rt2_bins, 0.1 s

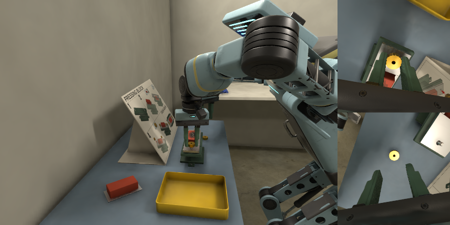R 444 -16 913, 0 0 -100, 71 71 0, 42. L 479 229 897, 1 0 -100, 97 26 1, 24. Base. Camera 387 916 1229, 23 -93 -30, -97 -23 -3

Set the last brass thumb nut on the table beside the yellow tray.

0 128 128 128 128 128 128 157 128 128 128 128 128 128 227 128 128 128
